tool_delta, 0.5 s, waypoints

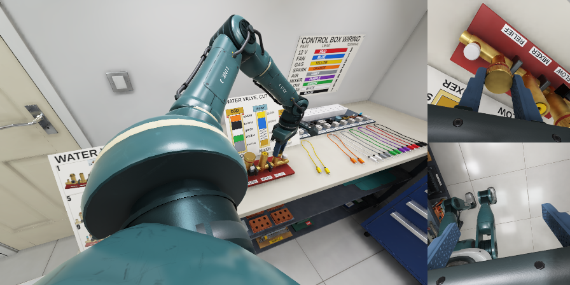R 355 165 -259, 0 100 0, 33 0 -95, 110. L 273 422 477, 0 100 -1, -76 -1 -65, 34. Base. Head 71 38. Camera 533, 0 62 79, 100 0 0

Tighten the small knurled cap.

R500500500 L500499500501500620491 B500500500
